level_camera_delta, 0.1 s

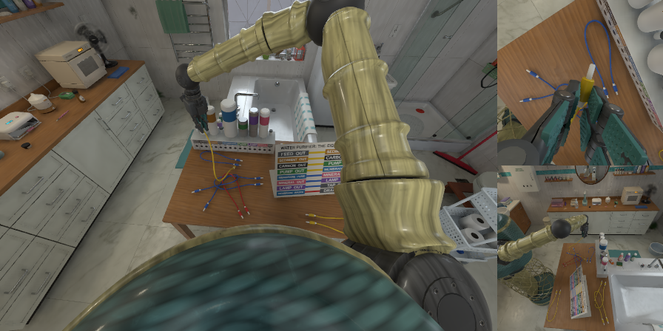R -220 529 647, 1 100 0, 78 -1 63, 12. Base. Head -18 52. Camera 1661, 0 79 62, 100 0 0

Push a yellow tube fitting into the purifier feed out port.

R475548516501517500488 B500500500
